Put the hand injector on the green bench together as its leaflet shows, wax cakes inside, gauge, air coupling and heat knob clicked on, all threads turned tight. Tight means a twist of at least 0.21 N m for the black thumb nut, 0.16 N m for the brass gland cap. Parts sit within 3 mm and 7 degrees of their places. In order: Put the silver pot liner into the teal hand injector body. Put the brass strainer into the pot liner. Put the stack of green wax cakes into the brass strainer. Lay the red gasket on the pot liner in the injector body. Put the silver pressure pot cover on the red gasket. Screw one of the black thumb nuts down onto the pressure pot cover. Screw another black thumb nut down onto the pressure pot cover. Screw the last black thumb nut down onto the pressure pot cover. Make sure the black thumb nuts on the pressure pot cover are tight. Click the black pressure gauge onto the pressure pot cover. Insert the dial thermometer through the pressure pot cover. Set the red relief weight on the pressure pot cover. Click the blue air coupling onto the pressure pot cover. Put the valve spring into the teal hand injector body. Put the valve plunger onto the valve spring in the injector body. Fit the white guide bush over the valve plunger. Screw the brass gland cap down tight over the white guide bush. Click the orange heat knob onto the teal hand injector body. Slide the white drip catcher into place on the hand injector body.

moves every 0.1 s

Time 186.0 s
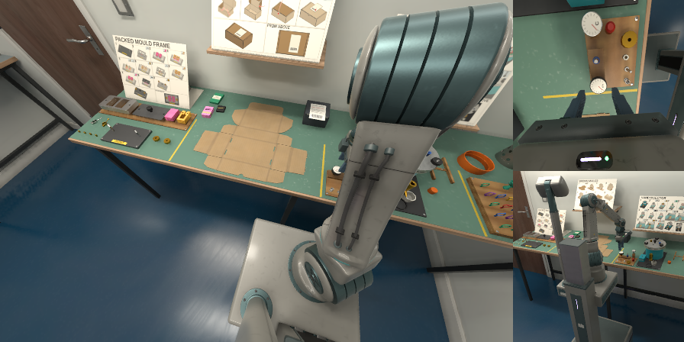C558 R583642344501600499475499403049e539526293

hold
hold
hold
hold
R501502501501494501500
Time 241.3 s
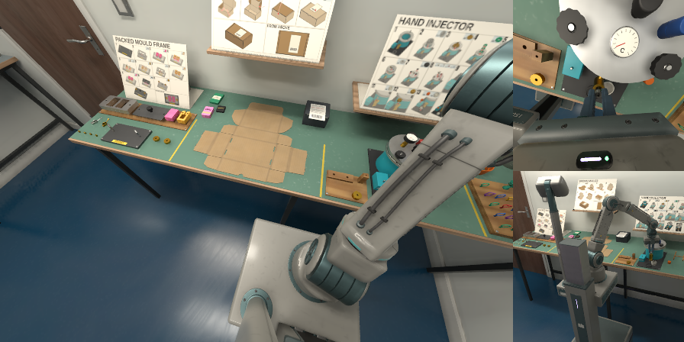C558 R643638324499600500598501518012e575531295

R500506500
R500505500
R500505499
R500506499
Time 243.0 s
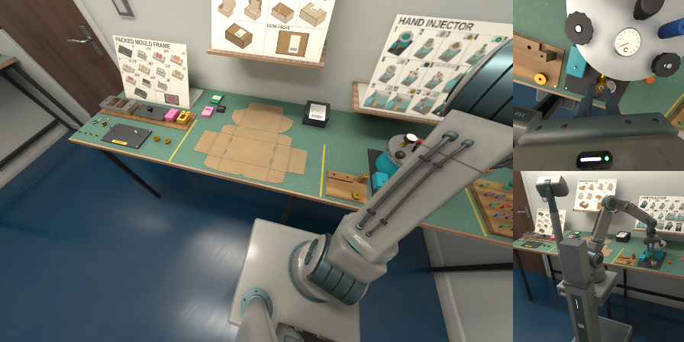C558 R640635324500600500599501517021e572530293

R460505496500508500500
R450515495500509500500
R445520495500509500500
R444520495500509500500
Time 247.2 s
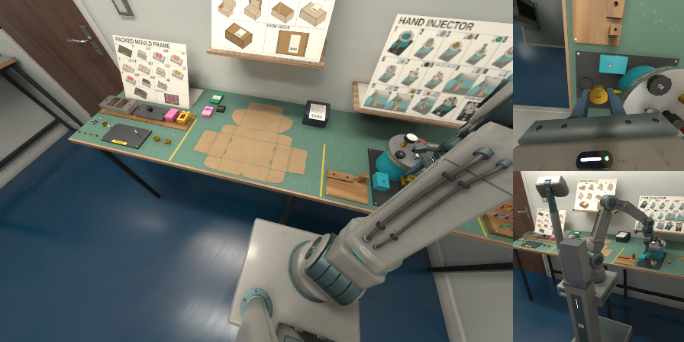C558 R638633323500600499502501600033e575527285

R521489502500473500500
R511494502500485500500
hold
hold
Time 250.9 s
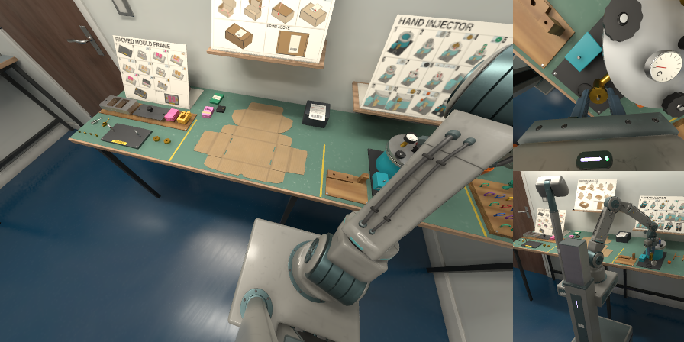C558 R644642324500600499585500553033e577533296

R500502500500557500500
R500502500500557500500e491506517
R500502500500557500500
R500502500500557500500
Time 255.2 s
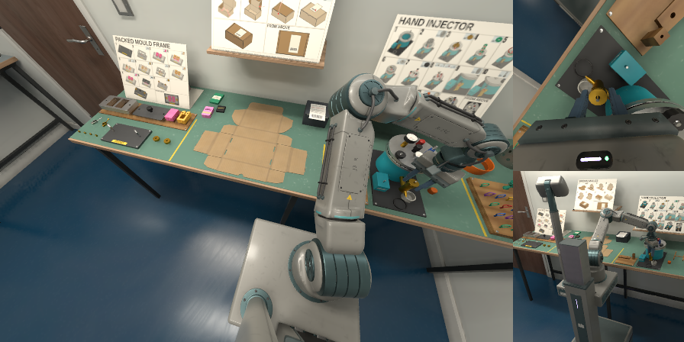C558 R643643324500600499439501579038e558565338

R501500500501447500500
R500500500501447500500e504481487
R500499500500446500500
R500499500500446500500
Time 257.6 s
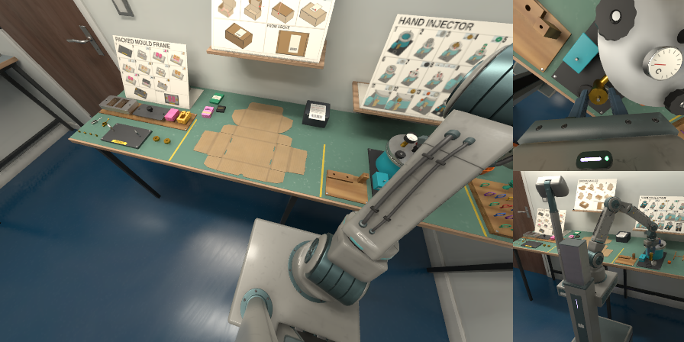C558 R643643324500600499577501564038e577533296

R500500500500447500500
R500500499500447500500
R500500500500447501500
R500500500500447501500
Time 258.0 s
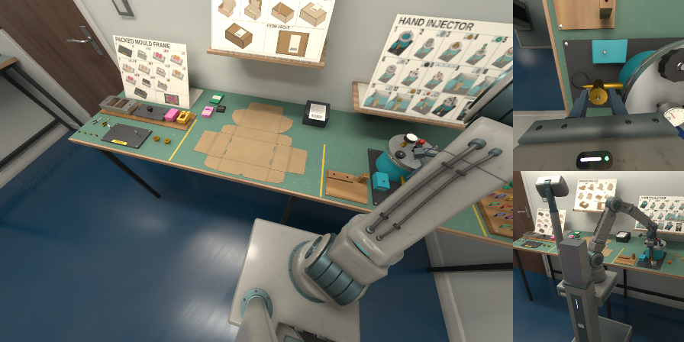C558 R643643324500600499509501600038e581532291

R500500500500448500500
R500499500501464500500
R500499500501485500500
R500500500500497500500
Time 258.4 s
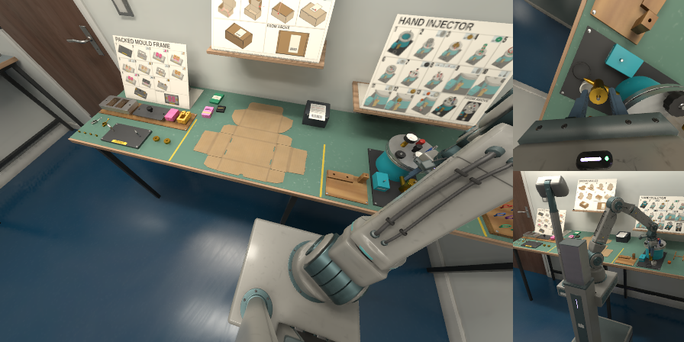C558 R643643324500600500467500594038e583531288

R500500500500500500487
hold
hold
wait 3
R500500500500522500500
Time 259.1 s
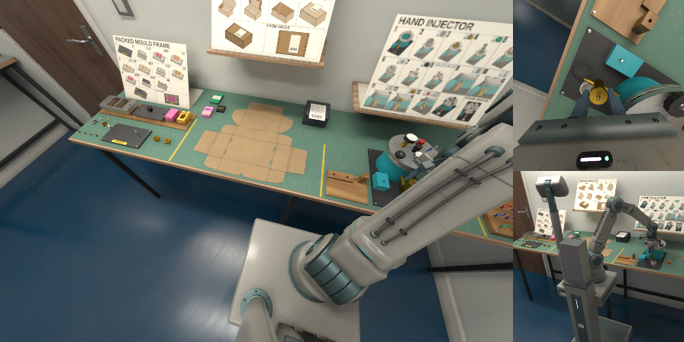C558 R643643324500600499467501594033e583531288

R500500500500544500500
R500500500500553500500
R500500500500554500500
R500500500500554500500
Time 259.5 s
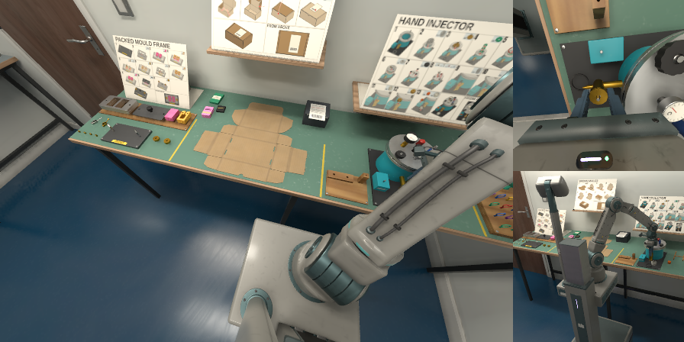C558 R643643324500600499537501593033e581532291

R500500500500553500500e491503514
R500500500500553500500
R500500500500554500500
R500501500500554500500
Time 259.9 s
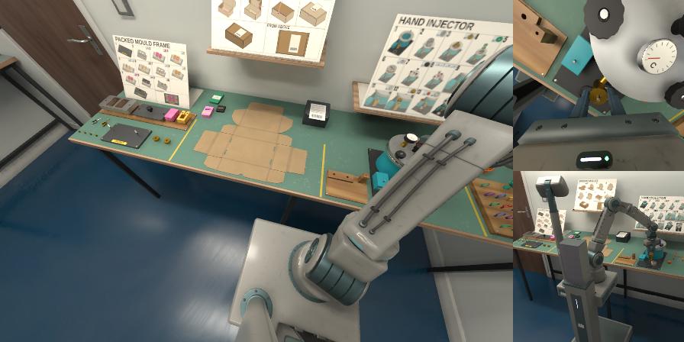C558 R643643324500600500592500540033e577533297

R500501500500554500500
R500501500500553500500
R500501500500553500500e491506517
R500501500500554500500
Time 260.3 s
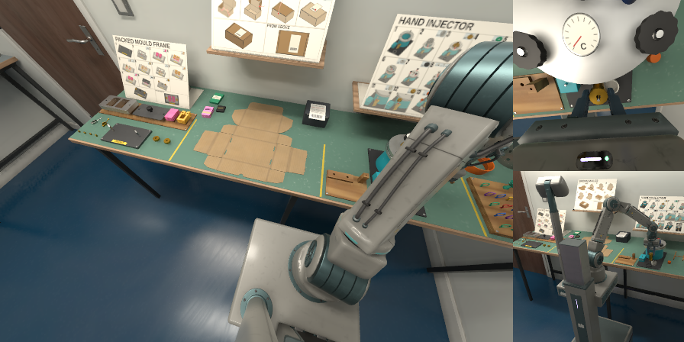C558 R644643324500600500593500463033e574535302

R500501500499554500500
R500501500500553500500
R500501500500553500500
R499501500500554500500e490510520
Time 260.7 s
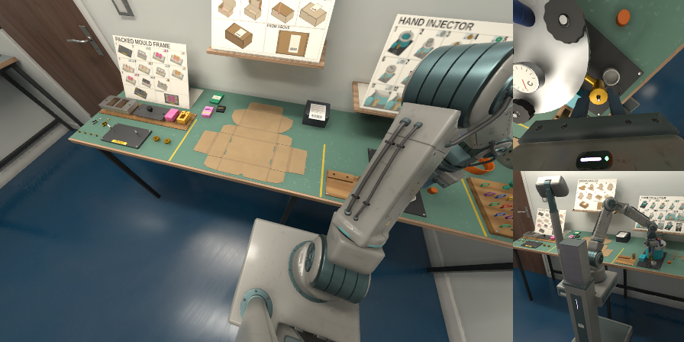C558 R644643324500600500539500408033e570537309

R499501500500554500500
R499501500500553500500
R499501500500553500500
R499501500500554500500e491516521
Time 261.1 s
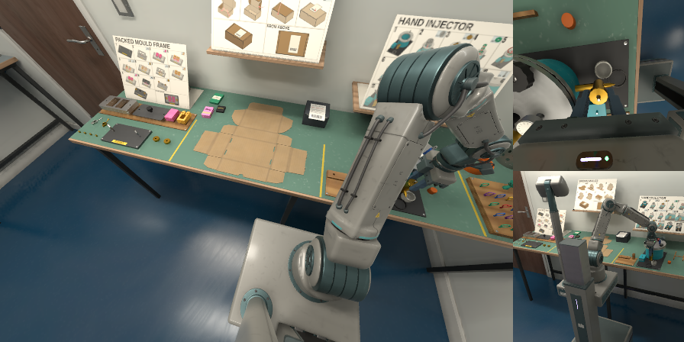C558 R643643324500600499462500408033e566542317

R499501500500554500500
R499502500500553500500
R500502500500553500500
R500502500500553500500e493520520
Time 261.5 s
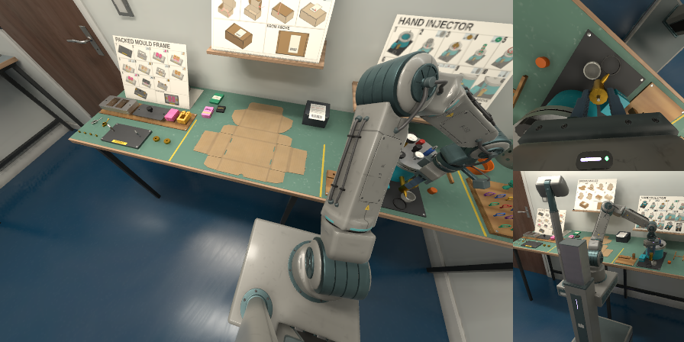C558 R644643324500600499407500462033e562549325

R500502500500554500500
R500502501500554500500
R500502501500554500500
R500502500500553500500e496522517
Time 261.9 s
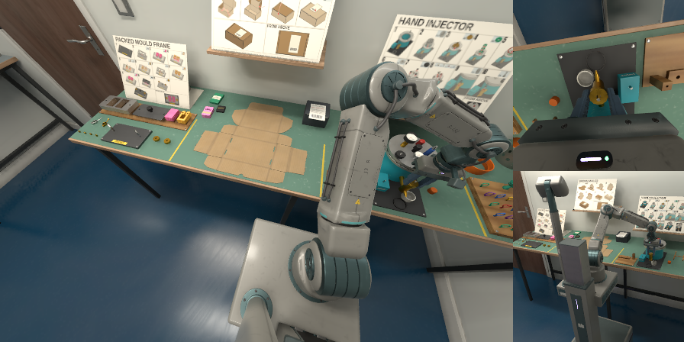C558 R644643324500600499408500540033e560557332

R500502500500553500500
R500502500500554500500
R500502500500554500500e498522513
R500502500500553500500
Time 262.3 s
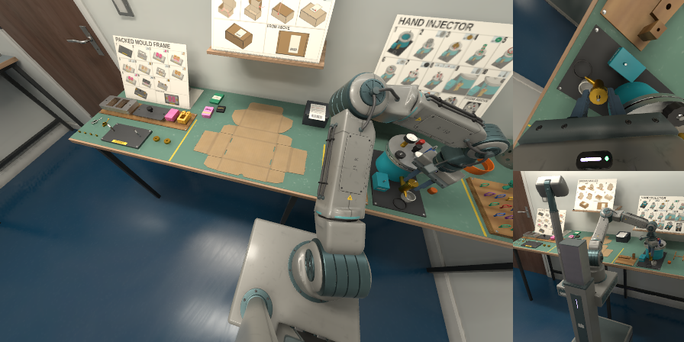C558 R644643324500600500464501593033e558566338

R500502500500550500500
R500502500500532500500
hold
R500502500500502501500
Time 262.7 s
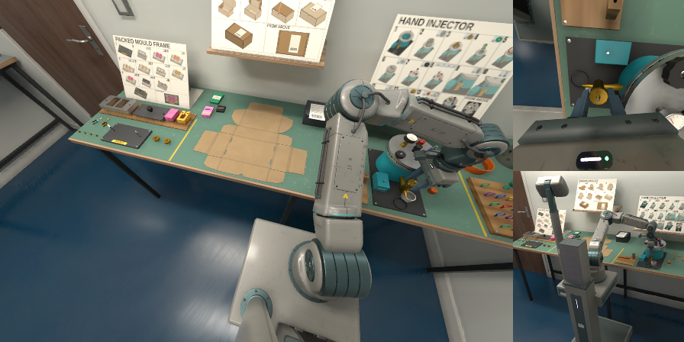C558 R644643324500600499511500599033e558570341

Re501504502
hold
hold
R500500500500500500500
hold
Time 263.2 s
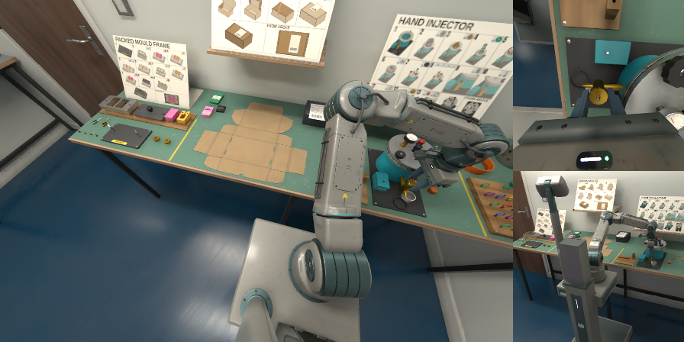C558 R643643324500600499512501599033e558571341

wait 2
R500500500500500500510
R500500500500500500505
R500500500500498500500
R500501500500481500500
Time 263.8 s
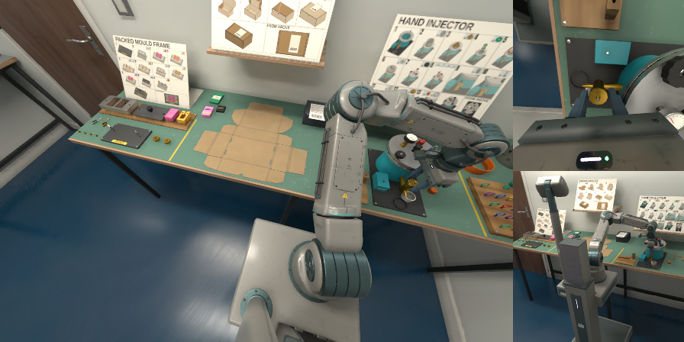C558 R643643324500600499511501599038e558571341

R500502500500460500500
R500501500500449500500e502483490
R500500500500446500500
R500500500500446500500
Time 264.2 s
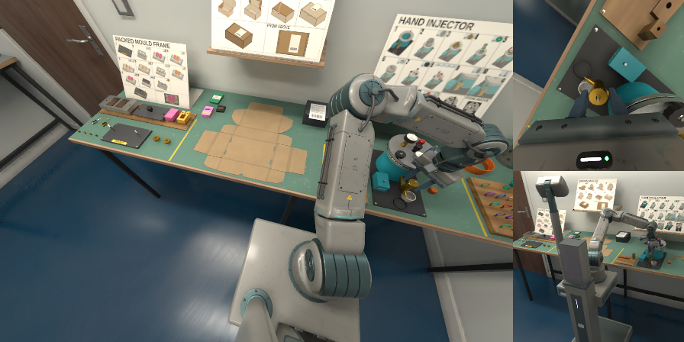C558 R643643324500600499446501584038e558564337

R500500499500446500500e504480487
R500500500500446500500
R500500500500446500500
R500499500500446500500e505481484
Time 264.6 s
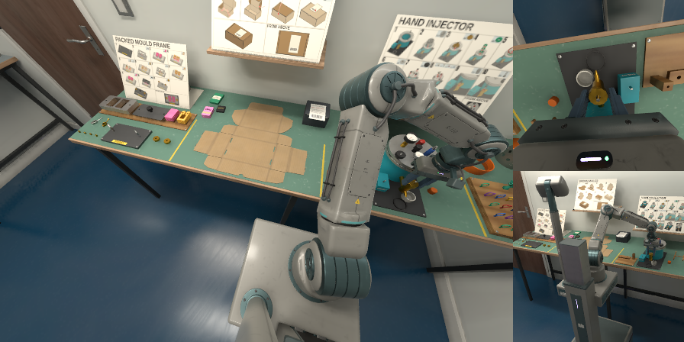C558 R644643324500600499402500520038e560556331

R500499500500446500500
R500500500500446500500
R500499499500446500500e507483482
R500499500500446501500
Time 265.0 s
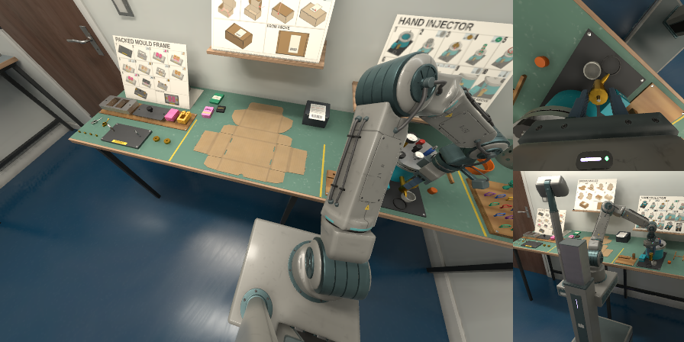C558 R644643324500600499417500444038e563548323

R500500501500446501500
R500500500500446500500
R500499500500446500500
R499499500500446500500e508489483
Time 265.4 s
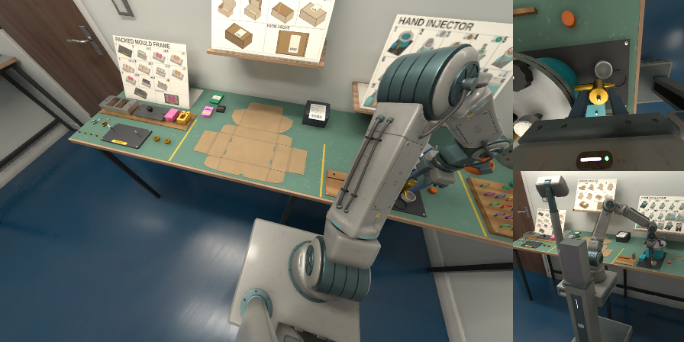C558 R643643324500600499482499402038e567541315

R500500500500447500500
R500500500500447500500
R500499500500446500500
R500499500500446500500
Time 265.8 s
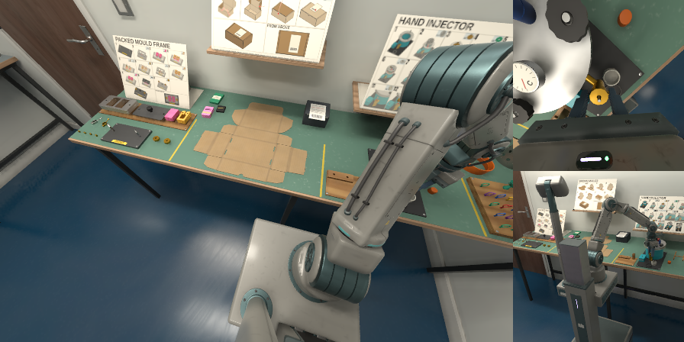C558 R643643324500600499558499418038e571537307

R500500500500446501500e508494486
R500500500500446501500
R500500500500446500500
R500499499501446500500
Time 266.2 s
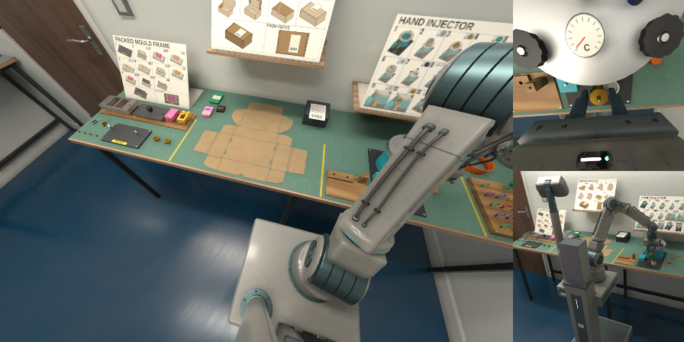C558 R643643324500600499599500485038e575534301

R500500499500446500500
R501500500500446500500
R500500501500446500500e506497490
R500499500500447500500
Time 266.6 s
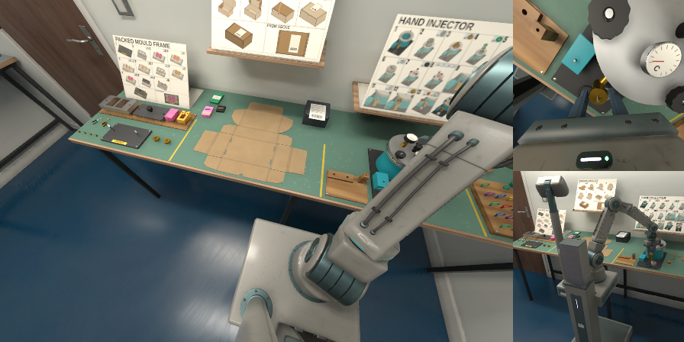C558 R644643324500600499580501560038e578533295

R499499500500448500500
R500500500500464500500
R500500500500485500500
hold
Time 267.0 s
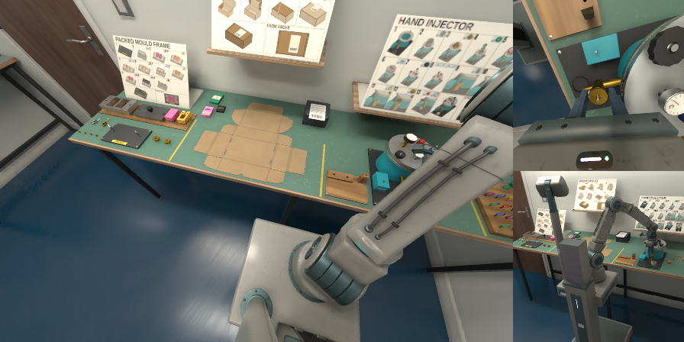C558 R643643324500600499539501592038e580532292

R500500500500500500487
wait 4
R500500500500500500490
hold
hold
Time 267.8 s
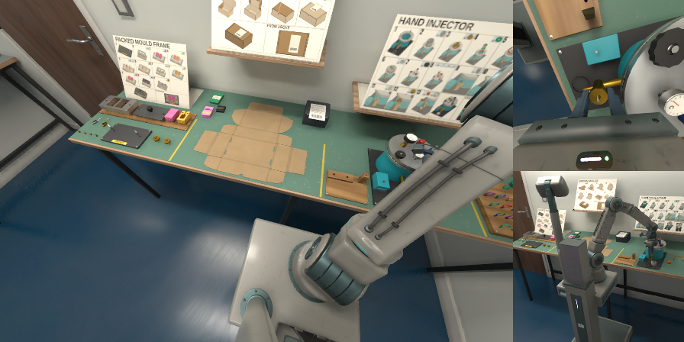C558 R643643324500600499539501592033e580532292

R500500500500522500500
R500501500500544500500
R500501500500552500500
R500501500500552500500e491503514
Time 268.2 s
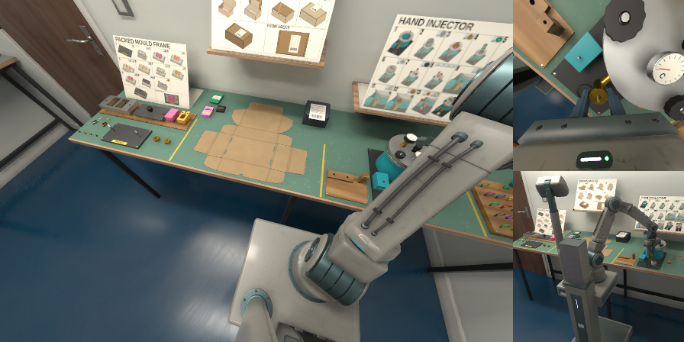C558 R643643324500600499584501554033e579533295

R500501500500553500500
R500501500500553500500
R500501500500553500500
R500501500500553500500
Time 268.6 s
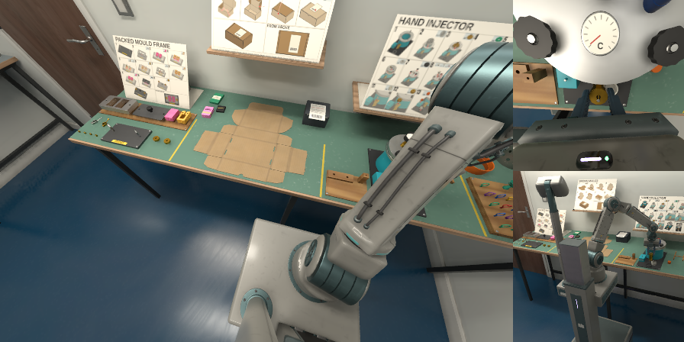C558 R644643324500600499598500479033e575534300

R500501500500553500500e490506517
R500501500500553500500
R499501500499553500500
R499501500499553500500
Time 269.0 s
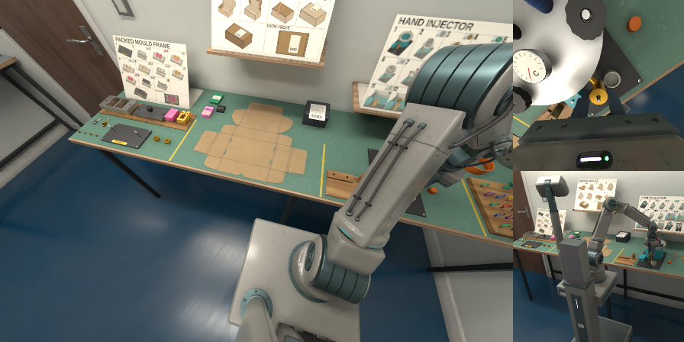C558 R644643324500600499555500416033e571537307

R499501500500553500500
R499501500500553500500e490511519
R499501500500552500500
R499502500499552500500
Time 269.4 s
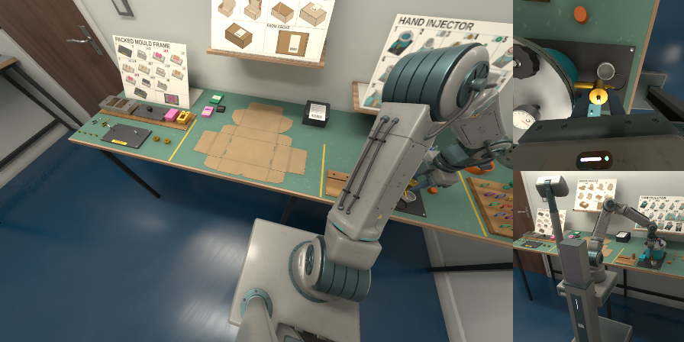C558 R644643324500600500480500402033e567541314

R499502500499553500500
R499502500500553500500e491516521
R499502500500553500500
R499502501500553500500
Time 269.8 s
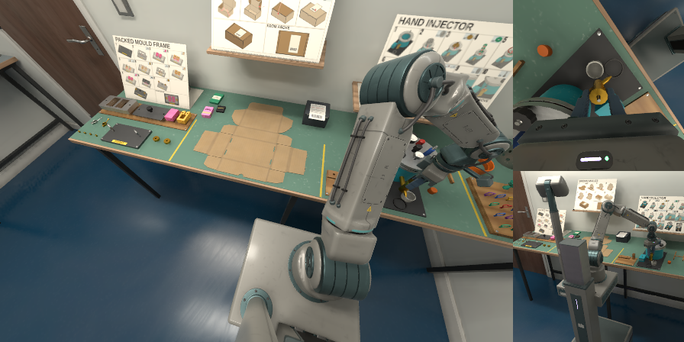C558 R644643324500600500417500444033e564547322

R499502501500553500500
R499502501500553500500e493521520
R500502501500553500500
R500502501500552500500
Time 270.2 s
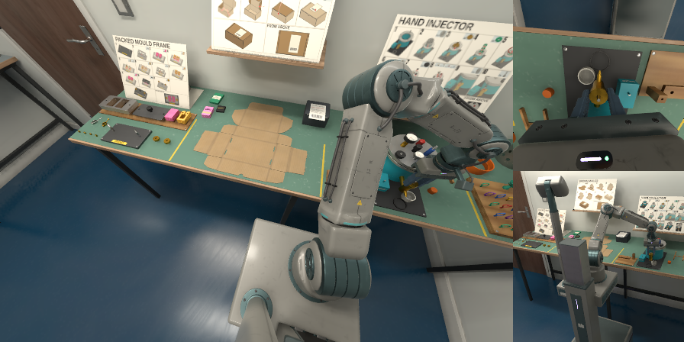C558 R644643324500600499402500519033e561555330

R500502501500552500500
R500502501500549500500e496521516
R500502501500532500500
hold
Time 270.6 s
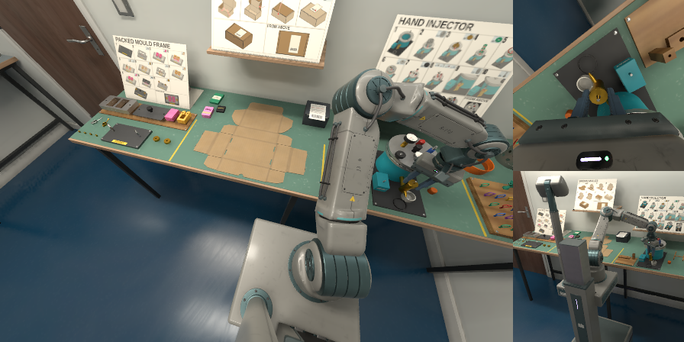C558 R644643324500600499428501569033e559562335

hold
hold
R499502500500507501500
R499502500500515501500
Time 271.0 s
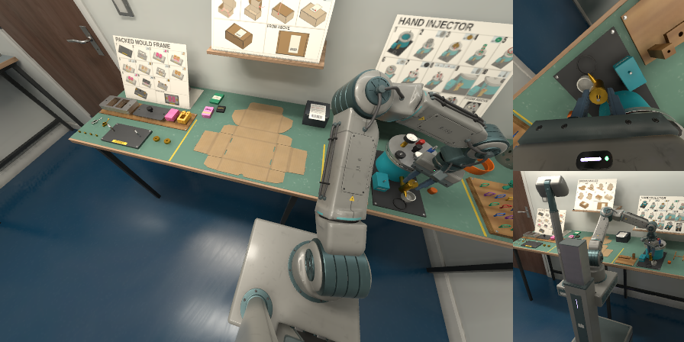C558 R644643324500600499433501574032e559562336

R499502500500518500500
R499502500500517500500
R499502500500512501500
hold
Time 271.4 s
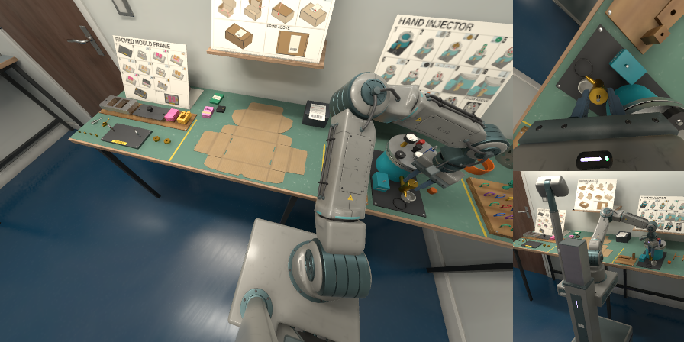C558 R644643324500600499449501586032e558564337

hold
R500502500500500500510
R500502500500500500506
hold
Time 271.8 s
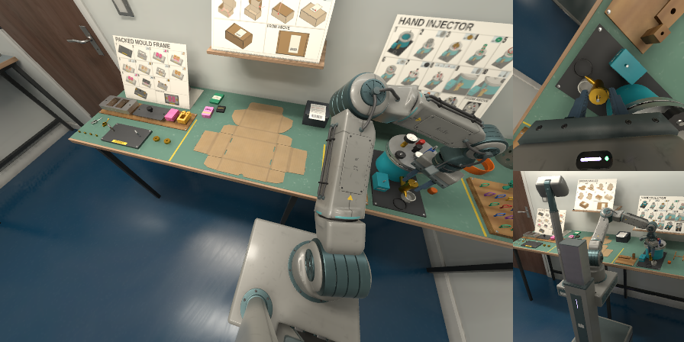C558 R644644324500600499449501586038e558565337

hold
R499498500
R500486500
R500473500e496491495
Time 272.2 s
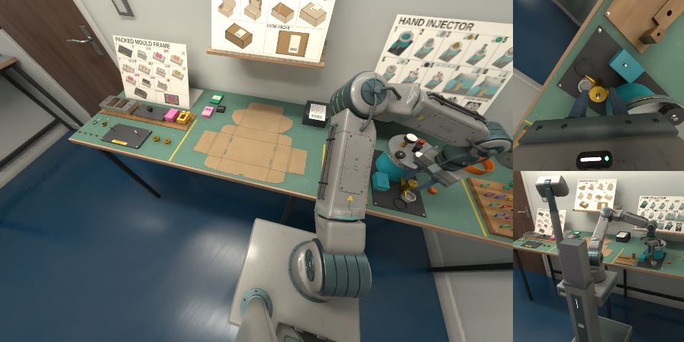C558 R644640324500600499449501586038e558564337

R502463499e496488493
R505461500500502500500e500488492
R516472500500514500500e513499497
R529488501500527500500e527513503
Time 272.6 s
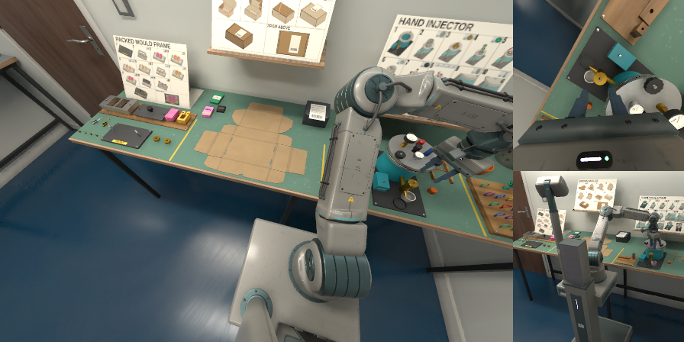C558 R648626324501600500462501592038e559560335

R542500503500539501500e541524505
R548504502500544501500e549534505
R537504499500534500500e542554514
R521503499501520499500e533577520
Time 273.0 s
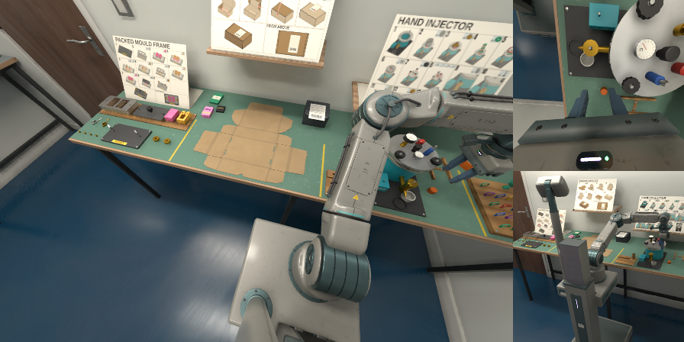C558 R664627325500600499513501599038e577576338

R509502502501509499500e527584516
R503502502500503500500e520555506
hold
R499500500
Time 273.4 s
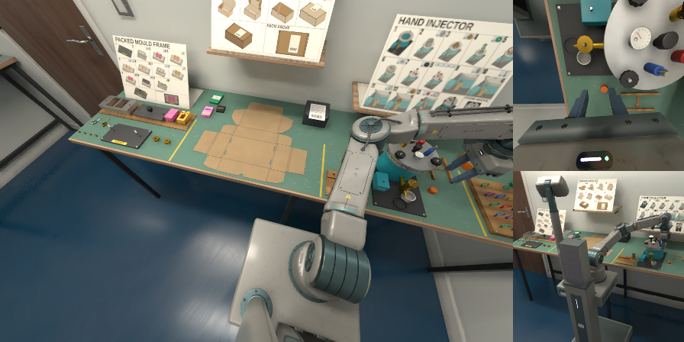C558 R666627325500600499519501598038e585598342

hold
hold
hold
hold
R502500500500487500500e497483498
